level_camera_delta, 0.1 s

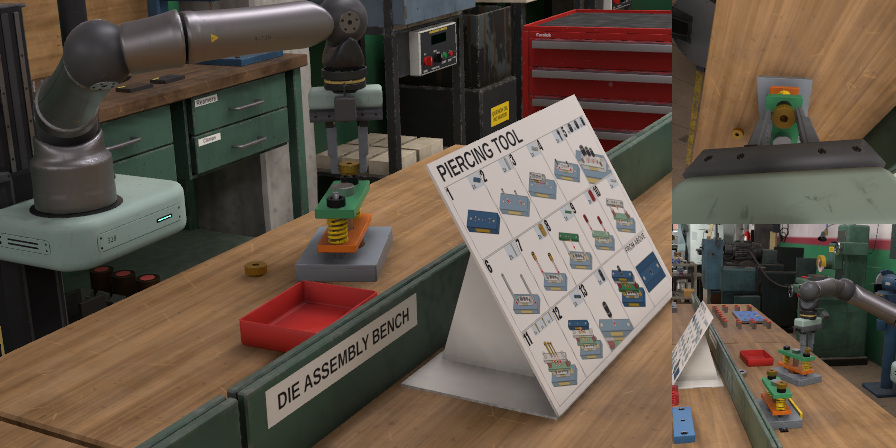R -2 415 1696, 0 100 0, 100 0 -4, 33. Base. Camera 552, -2 29 96, 100 5 0

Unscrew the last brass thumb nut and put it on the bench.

R501500501500444500487
